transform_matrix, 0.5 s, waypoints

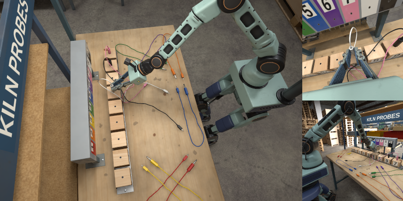R 735 -74 134, 77 1 -64, 0 -100 -1, 16. Base. Camera 664 421 1008, -10 -40 -91, -99 16 4
matrix: 0.643 0.005 0.766 0.735 -0.001 -1.000 0.007 -0.074 0.766 -0.006 -0.643 0.134; gripper: 0.016
base: 0.000 0.000 0.000

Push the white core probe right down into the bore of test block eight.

matrix: 0.642 0.005 0.767 0.736 -0.001 -1.000 0.008 -0.074 0.767 -0.006 -0.642 0.125; gripper: 0.000
